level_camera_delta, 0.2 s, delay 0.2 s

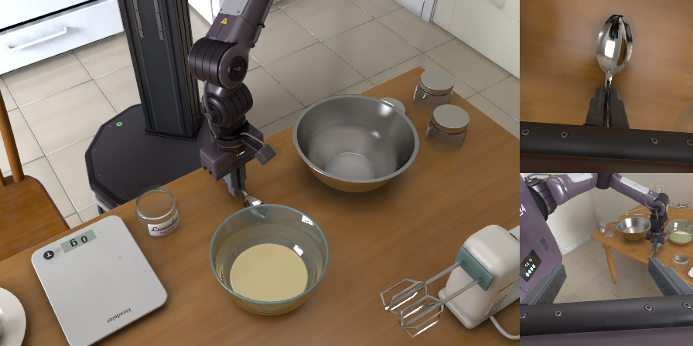R -505 450 1031, 95 30 -10, -14 9 -99, 110. L -54 844 716, 3 100 -4, -77 0 -64, 6. Camera 1619, -1 75 66, 100 1 0

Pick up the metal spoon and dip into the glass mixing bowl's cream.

R500500500500500500500 L496506499500546500494
